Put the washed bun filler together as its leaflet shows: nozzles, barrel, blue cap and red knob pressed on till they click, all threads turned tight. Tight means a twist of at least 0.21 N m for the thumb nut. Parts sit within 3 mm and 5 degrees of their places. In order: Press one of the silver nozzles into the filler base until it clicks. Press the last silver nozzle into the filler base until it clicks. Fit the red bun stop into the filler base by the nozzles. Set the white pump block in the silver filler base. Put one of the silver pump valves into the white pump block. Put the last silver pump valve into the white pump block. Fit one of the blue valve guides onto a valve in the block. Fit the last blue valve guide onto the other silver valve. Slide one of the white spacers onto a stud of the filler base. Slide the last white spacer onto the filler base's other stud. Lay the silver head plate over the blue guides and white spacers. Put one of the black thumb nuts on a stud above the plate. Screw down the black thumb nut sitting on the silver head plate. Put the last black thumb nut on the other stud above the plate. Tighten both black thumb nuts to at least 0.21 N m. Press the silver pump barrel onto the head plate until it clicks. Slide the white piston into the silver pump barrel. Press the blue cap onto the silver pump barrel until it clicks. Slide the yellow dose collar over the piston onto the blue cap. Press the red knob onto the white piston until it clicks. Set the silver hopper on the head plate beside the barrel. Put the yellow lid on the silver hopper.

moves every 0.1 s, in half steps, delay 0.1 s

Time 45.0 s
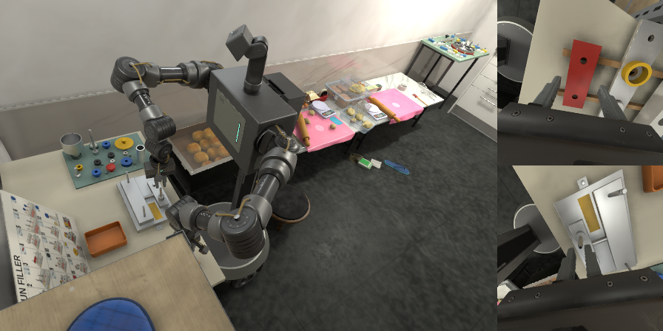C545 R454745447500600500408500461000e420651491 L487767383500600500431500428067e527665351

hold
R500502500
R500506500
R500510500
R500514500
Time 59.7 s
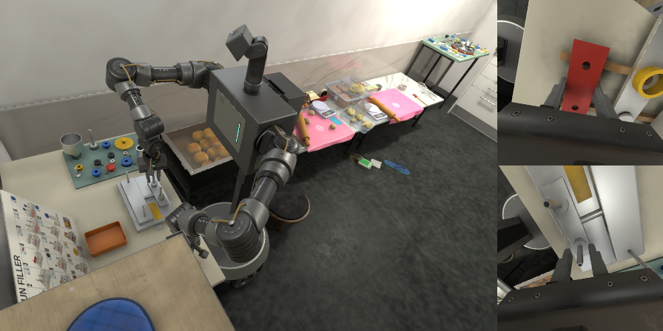C545 R443758463500600500408500461030e408660505 L487775383501600500431500428047e525671351

R500498500 L500496500
R500494500 L500488500
R500486500 L500470500e504476500
R501476502 L501452502e508460498
R501464502 L499432503e511450498
R500452500 L497418506e508440502
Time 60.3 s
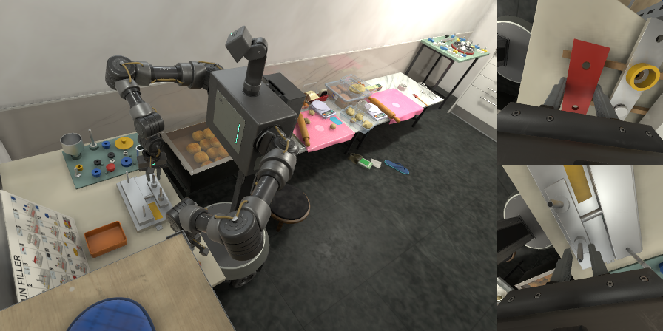C545 R443752463500600500408500461030e409656506 L487764383500600500431500428047e527664351

R499450503 L492420518500502500500
R494446501 L481428535
R480454502 L470444555500504500500
R464466505 L459462573500508500500
R441480507 L451476590500510500500
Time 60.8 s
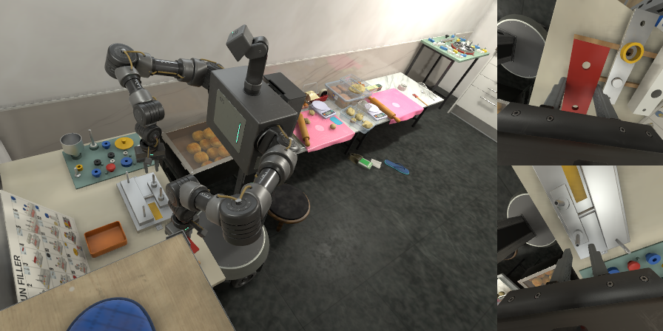C545 R438741464500600500408500461030e408648510 L480749396500600500428500431047e520653356

R424496510e487492540 L445484600500510500500e403482564
R408508510 L444488605500508500500e403484571
R398514512 L444488605500510500500e407488578
R393516512 L445490604500510500500e413496581
R393520512 L444490603500510500500e422496584
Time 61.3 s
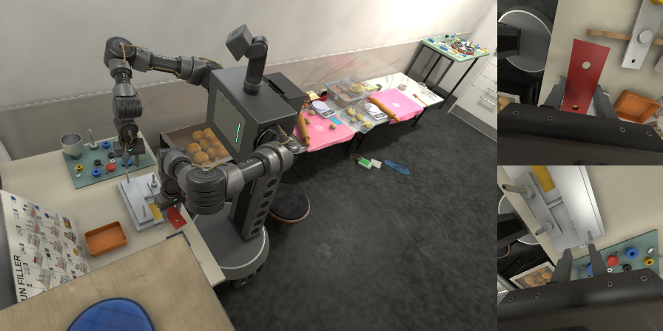C545 R416743466501600500408501461030e404649521 L467746420500600499423500436047e496649374

R392520513 L444488603502510499500e430494586
R392520513 L444488603503510501500e438492588
R391518511 L447492599501510502500
R392518510 L450496592501508502500
R393520512 L458502578500506500500
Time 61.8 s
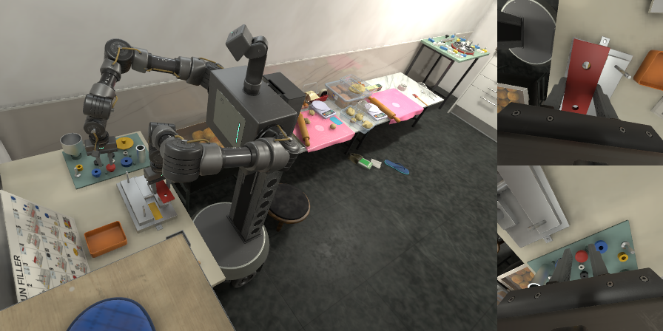C545 R388748469501600500408501461030e402653524 L453744445500600500418500443047e480649397

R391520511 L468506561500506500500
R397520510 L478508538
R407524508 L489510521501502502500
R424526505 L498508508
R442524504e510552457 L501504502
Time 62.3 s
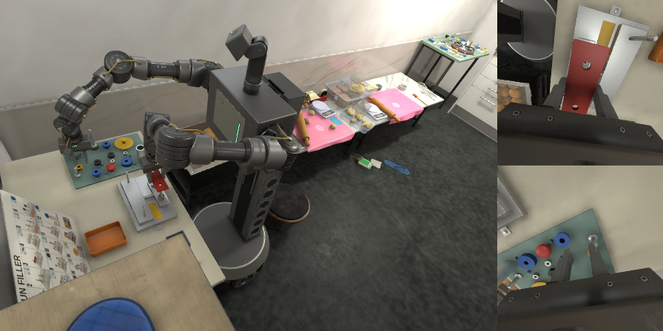C545 R361754472501600500408501461030e404662515 L448746455500600500416500445047e475651406

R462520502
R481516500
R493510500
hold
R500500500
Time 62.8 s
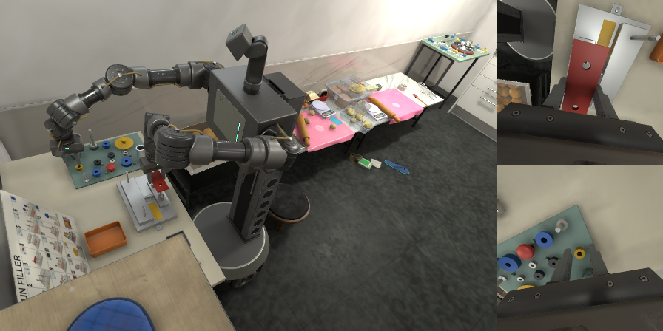C545 R357757473500600500408500461030e405669510 L448746455500600500416500445047e475651406

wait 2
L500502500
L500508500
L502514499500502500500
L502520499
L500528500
